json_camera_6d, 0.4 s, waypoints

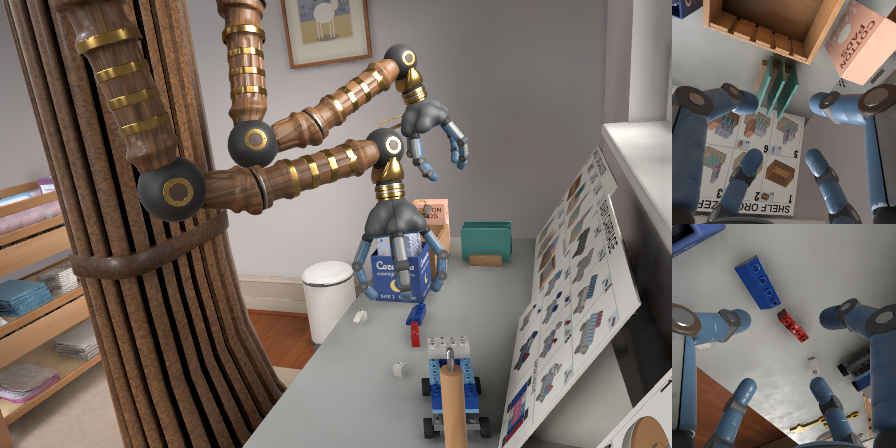R 136 128 998, 14 99 3, -6 4 -100, 99, tips 0 -60 179, 63 0 179, 0 59 179, -62 0 179. L 277 -150 1268, 43 86 28, -63 6 78, 80, tips 0 50 179, 50 0 179, 0 -50 179, -50 0 179. Camera 526, -13 -95 -29
{"right": {"position": [0.136, 0.128, 0.998], "rotation": [0.988, -0.140, -0.063, -0.058, 0.036, -0.998], "gripper": 0.099, "thumb": [0.000, -0.060, 0.179], "index": [0.063, 0.000, 0.179], "middle": [0.000, 0.059, 0.179], "ring": [-0.062, 0.000, 0.179]}, "left": {"position": [0.277, -0.150, 1.268], "rotation": [-0.649, 0.514, -0.561, -0.626, 0.058, 0.777], "gripper": 0.080, "thumb": [0.000, 0.050, 0.179], "index": [0.050, 0.000, 0.179], "middle": [0.000, -0.050, 0.179], "ring": [-0.050, 0.000, 0.179]}}

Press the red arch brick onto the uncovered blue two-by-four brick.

{"right": {"position": [0.135, 0.128, 1.001], "rotation": [0.991, -0.117, -0.058, -0.054, 0.040, -0.998], "gripper": 0.100, "thumb": [0.000, -0.060, 0.179], "index": [0.061, 0.000, 0.179], "middle": [0.000, 0.059, 0.179], "ring": [-0.060, 0.000, 0.179]}, "left": {"position": [0.277, -0.150, 1.267], "rotation": [-0.648, 0.516, -0.561, -0.625, 0.061, 0.778], "gripper": 0.080, "thumb": [0.000, 0.050, 0.179], "index": [0.050, 0.000, 0.179], "middle": [0.000, -0.049, 0.179], "ring": [-0.049, 0.000, 0.179]}}
